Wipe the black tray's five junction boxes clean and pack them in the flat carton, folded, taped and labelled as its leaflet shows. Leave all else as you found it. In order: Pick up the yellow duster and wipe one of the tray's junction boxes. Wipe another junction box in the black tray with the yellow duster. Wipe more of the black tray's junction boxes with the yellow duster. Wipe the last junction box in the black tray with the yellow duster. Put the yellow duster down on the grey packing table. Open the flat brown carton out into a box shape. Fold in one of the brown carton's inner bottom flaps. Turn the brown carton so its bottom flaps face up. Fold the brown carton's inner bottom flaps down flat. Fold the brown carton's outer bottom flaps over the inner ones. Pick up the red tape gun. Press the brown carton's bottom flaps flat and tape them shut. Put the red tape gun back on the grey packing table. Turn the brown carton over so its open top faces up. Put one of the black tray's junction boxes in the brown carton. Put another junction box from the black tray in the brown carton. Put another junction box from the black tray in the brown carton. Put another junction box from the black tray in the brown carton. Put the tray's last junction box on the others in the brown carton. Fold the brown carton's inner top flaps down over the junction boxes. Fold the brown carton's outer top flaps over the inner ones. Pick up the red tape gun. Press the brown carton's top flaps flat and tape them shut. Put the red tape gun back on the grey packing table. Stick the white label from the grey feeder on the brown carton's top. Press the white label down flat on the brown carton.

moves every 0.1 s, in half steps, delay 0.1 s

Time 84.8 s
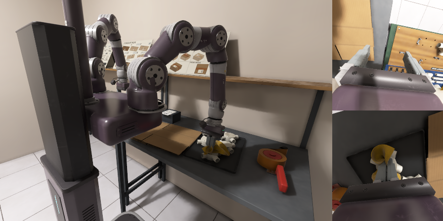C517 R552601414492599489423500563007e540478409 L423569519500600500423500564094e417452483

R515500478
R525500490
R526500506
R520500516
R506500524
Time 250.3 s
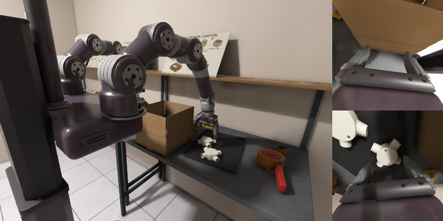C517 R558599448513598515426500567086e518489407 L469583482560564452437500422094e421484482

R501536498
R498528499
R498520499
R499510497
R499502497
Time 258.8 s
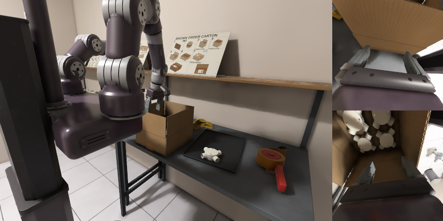C517 R480562454484598514437500423076e478454401 L469583483560564452437500422094e421484482

R569436482489528500500
R603472473485542501500
R617496463485550501500
R618504455483550500500
R613512445483550500500
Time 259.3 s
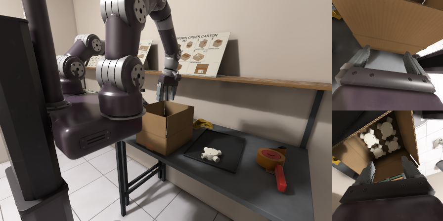C517 R500548448486599509417494444076e485448394 L469583483560564452437500422094e421484482

R608518441484548498500
R604532437482546495500
R597546437481544493500
R585566441482538491500
R570584446485532490500
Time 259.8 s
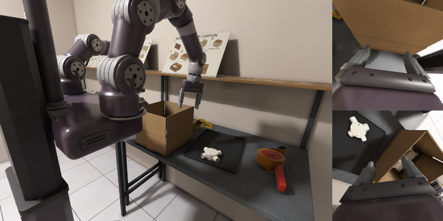C517 R528555434489599499402489486076e500453394 L469583482560564452437500422094e421484482

R558598454487528489500
R552604460492526486500
R556600461501534487500
R561590459507544488500
R558572460511544489500
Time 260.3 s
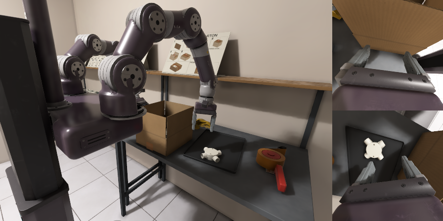C517 R545580422495600493401496515076e514470397 L469583483560564452437500422094e421484482

R549550467510538491500
R529526479507524494500
hold
hold
hold
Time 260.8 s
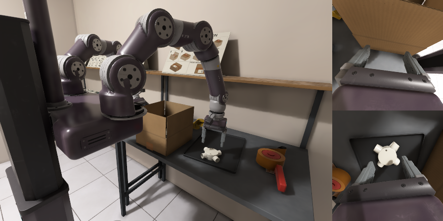C517 R556592416499600500409500541076e522478393 L469583482560564452437500422094e421484482

hold
hold
R503514499500502500510
R504530500500504500500
R503540499
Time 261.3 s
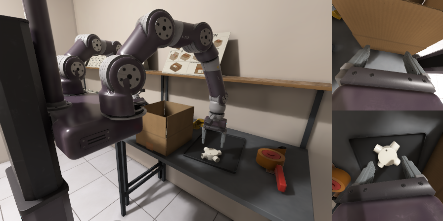C517 R556594416500600500409500542086e522479394 L469583482560564452437500422094e421484482

R503542499
R501540498501502498500
R498536499
R498528499
R498522499
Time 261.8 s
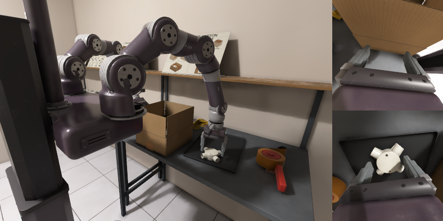C517 R556605416500600500410500543086e525489395 L469583482560564452437500422094e421484482

hold
R499502497
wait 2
R498498499500500500460
R498498499500500500460
R498498499500500500460
hold
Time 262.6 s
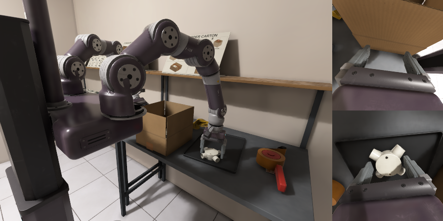C517 R557608416500600500410500543086e526491396 L469583482560564452437500422094e421484482

hold
R500498500500500500460
R500498500500500500490
R499498497500500500490
R499498497500500500490
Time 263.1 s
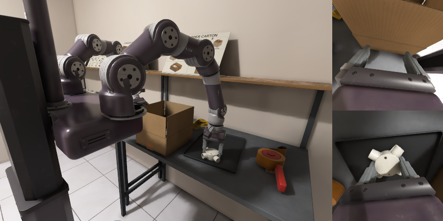C517 R557608416500600500410500543063e526491396 L469583482560564452437500422094e421484482

hold
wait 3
R497468501
R497432503502500501500
R492404510501506503500
R487388517502512505500
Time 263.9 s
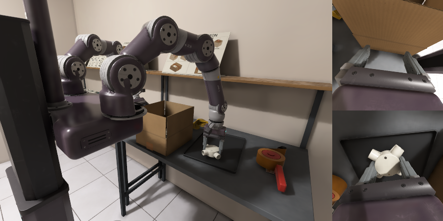C517 R557601416500600500410500543063e524485395 L469583482560564452437500422094e421484482

R476382529503520510500
R464386538504526512500
R454390542503528514500
R444394545503528514500
R435402548503524514500
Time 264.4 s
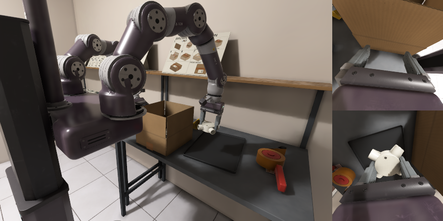C517 R549571425494600504420493560063e514465393 L469583482560564452437500422094e421484482

R425414550501518513500
R415428555496508509500
R405444558494500504500
R400464560492494499500
R398480559491488495500
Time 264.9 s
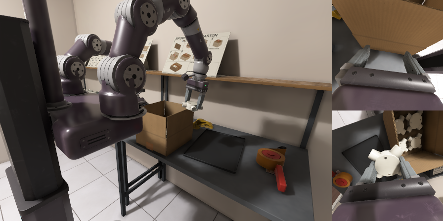C517 R529551439487599504429488569063e500452394 L469583482560564452437500422094e421484482

R396488559493486491500
R396496554496486488500
R409504542501492487500
R430512531504500489500
R462508515505502493500
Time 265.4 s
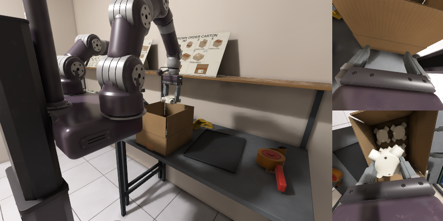C517 R503548454497600498422499562063e484451402 L469583483560564452437500422094e421484482

R488502504
hold
hold
R500526500
R502556501
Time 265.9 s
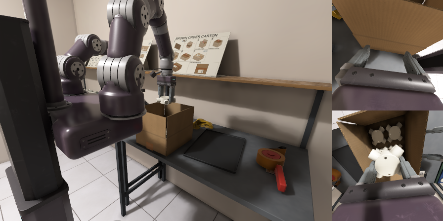C517 R498550456500600500422500563063e481451403 L469583483560564452437500422094e421484482

R502584501
R501600498
R500608496
R500608496
R500610496
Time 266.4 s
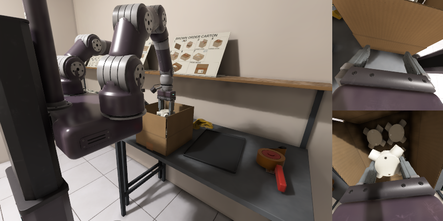C517 R498572457500600499422501563063e484464413 L469583483560564452437500422094e421484482

R499604497
R499582497
R499554497
R500534496
R500520496
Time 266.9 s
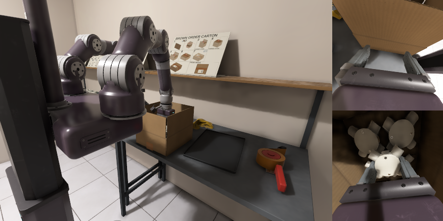C517 R498596457500600499422501563063e487480421 L469583483560564452437500422094e421484482

R501510498
hold
hold
R501498498500500500500
hold
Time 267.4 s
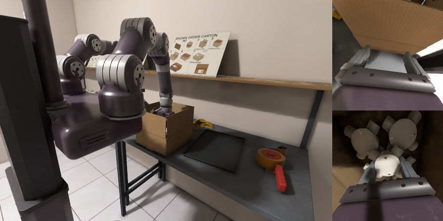C517 R498599457500600500422500563063e487482421 L469583482560564452437500422094e421484482

hold
hold
R499500497500500500514
R499500497500500500510
hold
hold
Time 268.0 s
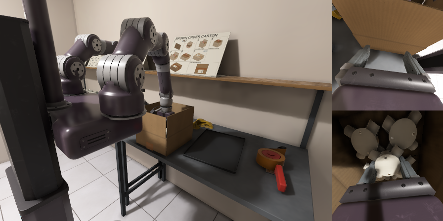C517 R498599457500600500422500563063e487482421 L469583482560564452437500422094e421484482

hold
hold
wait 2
R501486498
R501470498
R501450498
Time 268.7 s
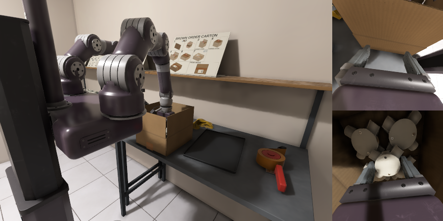C517 R498598457500600500422500563073e487482421 L469583483560564452437500422094e421484482

R499432497
R499416497
R501404498
R501398498
R501396498
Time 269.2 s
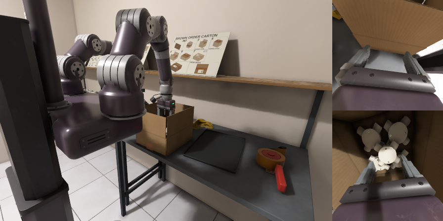C517 R498579457500600501422500563073e485467415 L469583483560564452437500422094e421484482

R499398497
R499400497
R501414498
R501434498
R501464498
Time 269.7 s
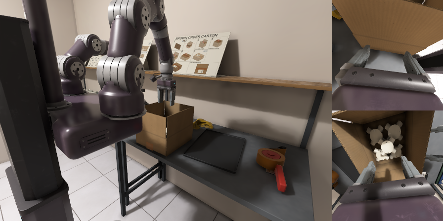C517 R498553457500600501422500563073e482452404 L469583482560564452437500422094e421484482

R501486498
hold
hold
R489494502508484497460 L499484502501498503500
R480486507516470491460 L498472506502498505500
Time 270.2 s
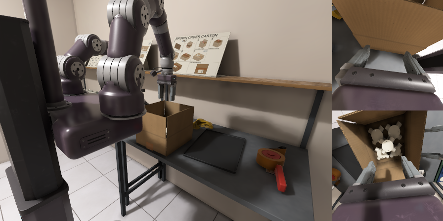C517 R498548457500600500422500563073e481451403 L469583483560564452437500422094e421484482

R490476503527466485460 L498466506502498507500
R512472496535474481467 L499464504502496507500
R541476483538510489500 L500456504503496508500
R562486472539540500500 L499448504503496510500
R562500472542540497500 L498446506503494510500
